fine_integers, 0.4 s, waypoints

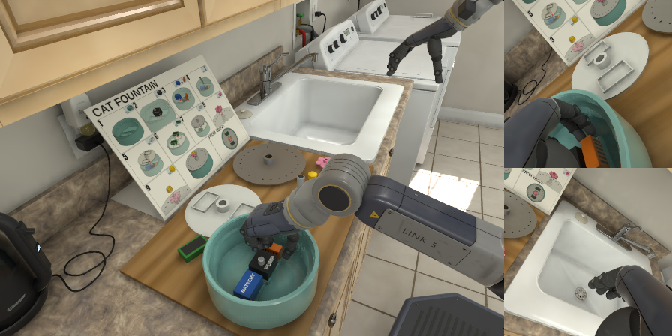R 404 -48 1145, 0 0 -100, 100 0 0, 96, tips 15 -12 123, 21 106 124, 4 106 125, -13 107 122, -28 104 102. L 453 497 962, 2 1 -100, -98 -19 -2, 46, tips 15 -17 124, 24 -78 125, 6 -78 125, -10 -43 57, -22 -41 51. Base. Camera 198 817 1441, 55 -60 -58, -77 -64 -6
40406,-4829,114542,22196,22211,29,9600,1493,-1205,12306,2112,10565,12424,395,10633,12532,-1255,10669,12163,-2815,10436,10223,45285,49737,96190,-24051,19847,-148,4576,1469,-1700,12411,2363,-7764,12512,610,-7789,12525,-965,-4251,5668,-2221,-4125,5134,0,0,0

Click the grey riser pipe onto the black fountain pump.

40398,-4845,114545,22197,22212,32,9600,1492,-1200,12307,2112,10562,12425,393,10631,12533,-1256,10666,12164,-2816,10434,10224,45520,48929,100087,-24046,19844,-152,3245,1468,-2169,12410,2363,-6922,12513,609,-6996,12526,-963,-4001,6655,-2124,-3872,5919,-9,0,-1
